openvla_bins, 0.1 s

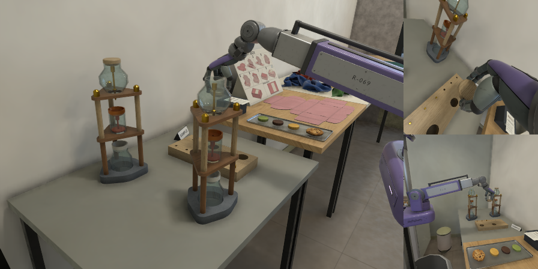R 54 -158 1088, -2 92 40, -90 -19 40, 49, tips 15 13 122, 24 76 123, 6 78 123, -8 28 65, -17 31 56. Base. Camera 587, 2 -92 -40

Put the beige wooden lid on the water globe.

127 123 110 128 127 127 93 128 128 128 128 128 128 128 128 128 128 128 128 128 128 128 128 128 128
